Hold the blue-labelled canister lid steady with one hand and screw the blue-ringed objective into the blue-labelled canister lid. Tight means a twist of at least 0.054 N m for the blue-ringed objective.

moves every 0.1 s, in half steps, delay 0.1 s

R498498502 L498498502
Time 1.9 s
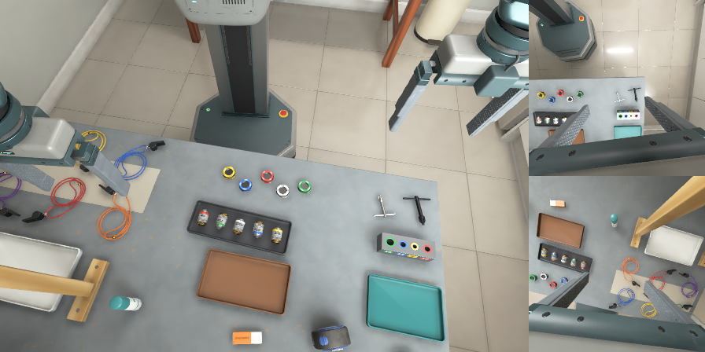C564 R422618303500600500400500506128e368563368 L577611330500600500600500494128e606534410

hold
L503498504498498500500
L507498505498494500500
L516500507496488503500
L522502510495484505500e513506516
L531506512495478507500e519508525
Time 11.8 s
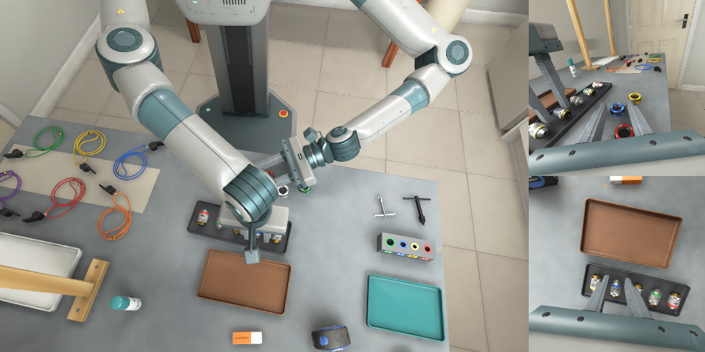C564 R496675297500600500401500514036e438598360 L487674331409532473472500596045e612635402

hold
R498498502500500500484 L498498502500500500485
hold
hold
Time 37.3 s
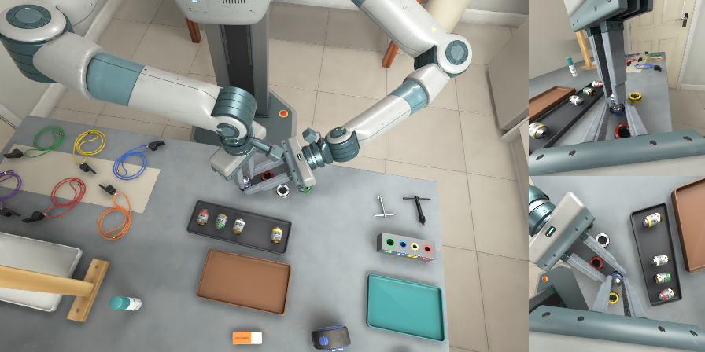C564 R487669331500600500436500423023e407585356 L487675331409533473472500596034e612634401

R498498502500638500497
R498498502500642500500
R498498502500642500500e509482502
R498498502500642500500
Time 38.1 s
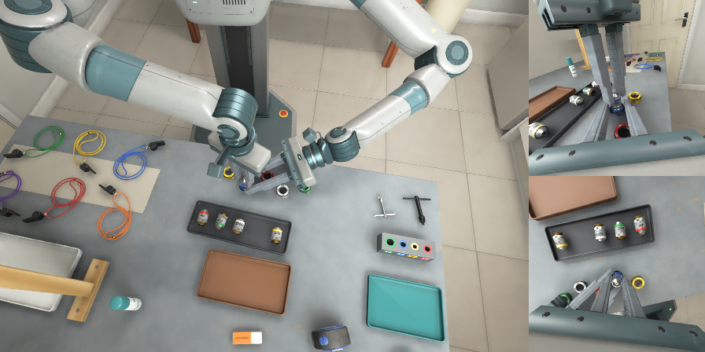C564 R487669331499600501422499563023e409579356 L487675331409533473472500596034e612634401

R498498502498642500500
R498498502498642500500e507480503
R498498502498642500500
R498498502498642498500
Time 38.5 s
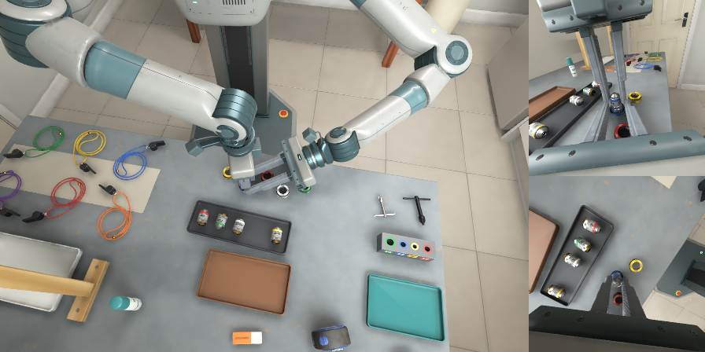C564 R487669331499600501493499600023e410577357 L487675331409533473472500596034e612634401

R498498502500642498500
R498498502500642498500e513478504
R498498502500642500500
R500498500500642500500
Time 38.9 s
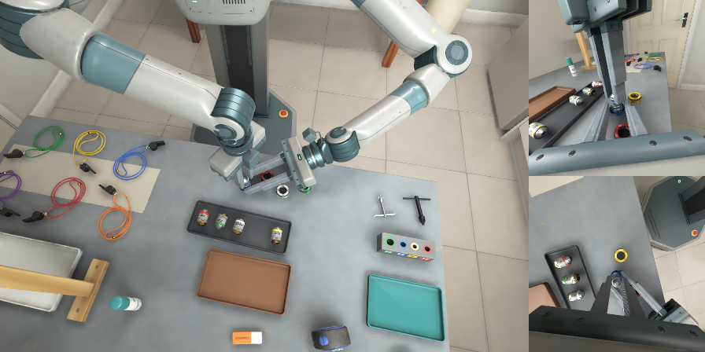C564 R487669331501600501568499573023e410573357 L487675331409533474472500596034e612634401

R500498502500642500500
R498498500500642500500e522470508
R498498502500642500500
R498498502500642500500
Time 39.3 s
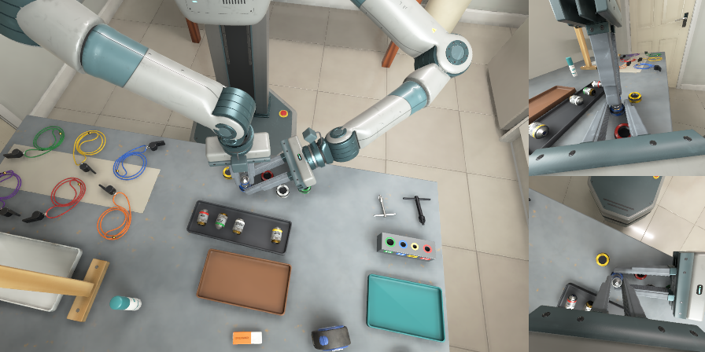C564 R487669331501600500600499500023e413568359 L487675331409533473472500596034e612634401

R498498502500642500500
R498498500500642500500
R498498500500642500500
R498498500500642500500
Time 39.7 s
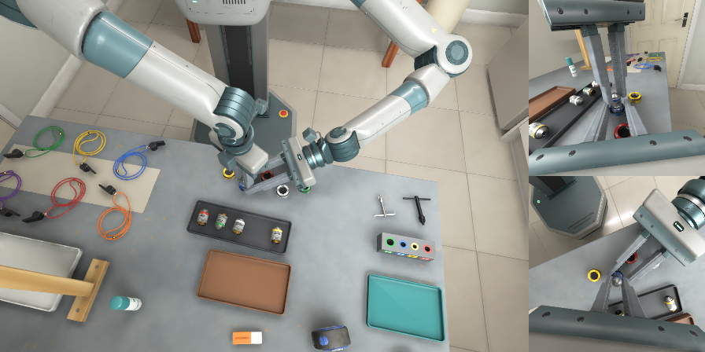C564 R487669331501600500568500427023e417562361 L487675331409533473472500596034e612634401

R498498502498634500500
R498498500498596500500
R498498502498552500500
R498498500500520500500
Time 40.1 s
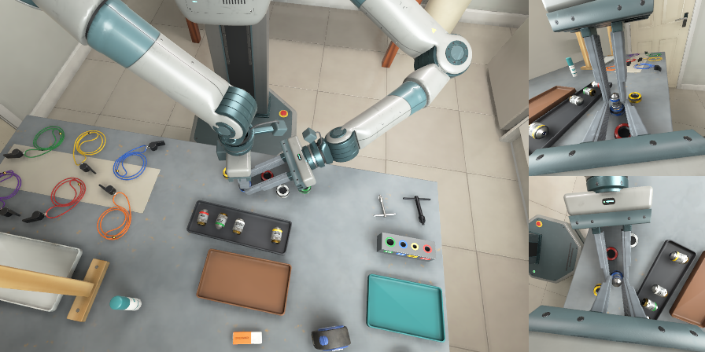C564 R487669331500600500499500400023e422556363 L487675331409533473472500596034e612634401

hold
hold
hold
R498498502498454500506
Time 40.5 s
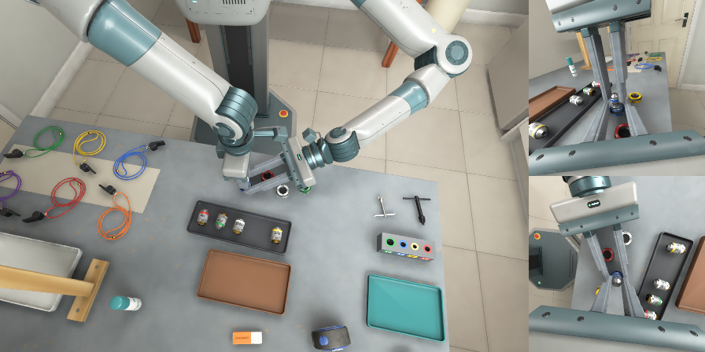C564 R487669331500600500490500400023e422555363 L487675331409533473472500596034e612634401

R498498502498408500500
R498498502500372500500
R498498502500362500500
R498498502500360500500
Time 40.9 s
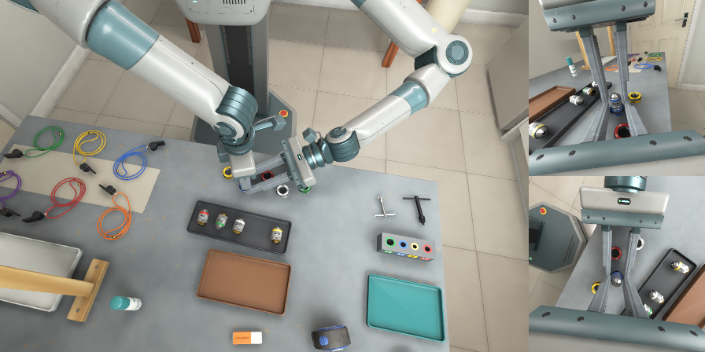C564 R487669331500600499530500405029e420558362 L487675331409533474472500596034e612634401

R498498502500358500500e477536488
R498498502500358500500
R498498502500358500500
R498498502500358498500
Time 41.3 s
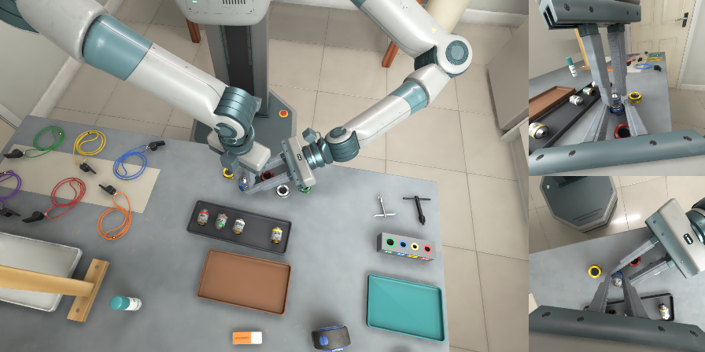C564 R487669331500600500590500457029e415564360 L487675331409533474472500596034e612634401

R498498500500358498500
R496498503500358500500
R498498502498358500500
R498498502500358500500e493526495
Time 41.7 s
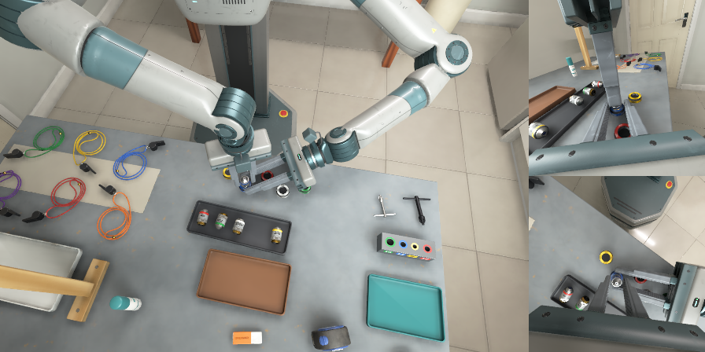C564 R487669331500600501593499537029e412570358 L487675331409533473472500596034e612634401

R498498502500358500500
R498498502500358500500
R498500502500358500500
R498498502500358500500
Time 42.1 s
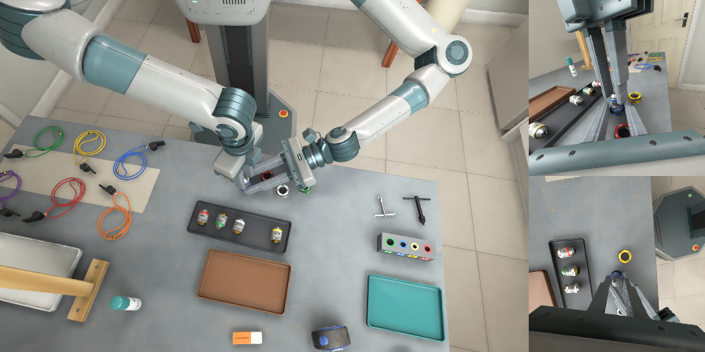C564 R487669331500600501536499593029e410574357 L487675331409533473472500596034e612634401

R498498500500358500500
R498498502500358500500
R498498500500358500500e498518498
R498498502500358500500
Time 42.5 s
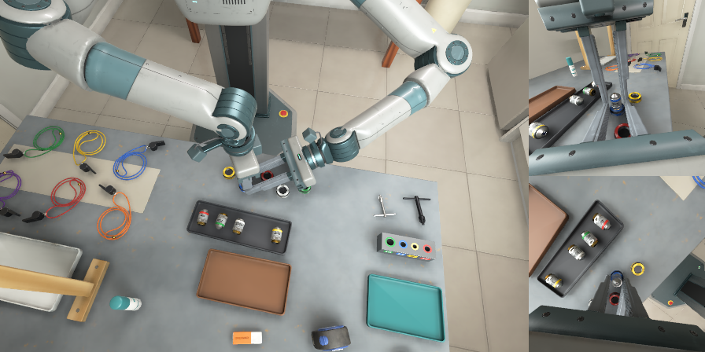C564 R487669331499600500456499590029e409579356 L487675331409533474472500596034e612634401

R498498502500358500500
R496498503500358500500
R496498503500356500500
R498498502500356500500
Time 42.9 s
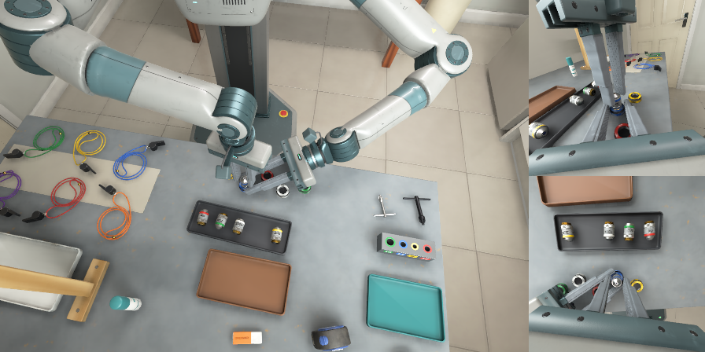C564 R487669331499600500404499529029e408581356 L487675331409533473472500596034e612634401

R498498502500358500500e502516498
R500498500500358500500
R498498500500366500500
R498500502498404500500
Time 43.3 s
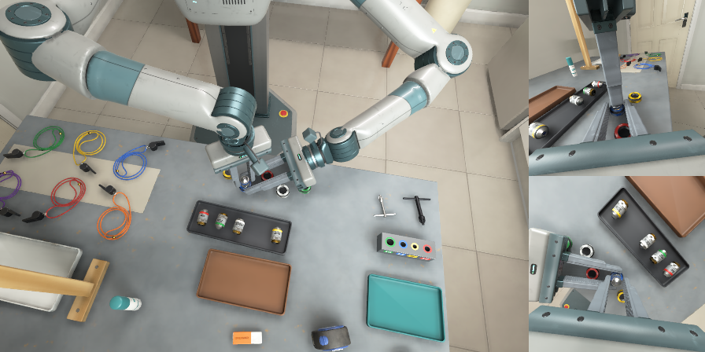C564 R487669331499600500414500449029e407584356 L487675331409533474472500596034e612634401

R498498502498454500492
R498498502500526500500
R498496502500584500500e508492500
R498498502500622500500
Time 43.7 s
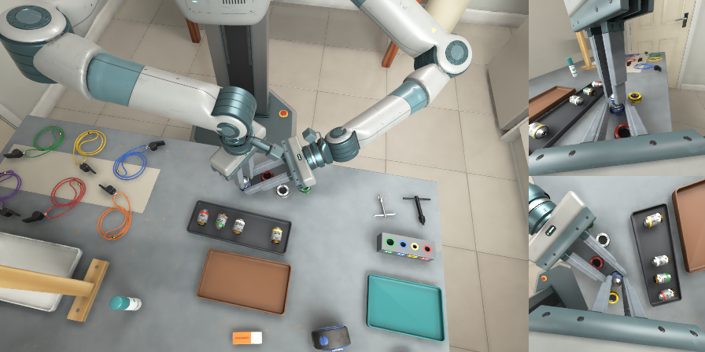C564 R487669331499600500437499422023e407585356 L487675331409533473472500596034e612634401

R498498502500636500500
R498498502500642500497
R498498502500642500500e508488500
R498498502500642500500
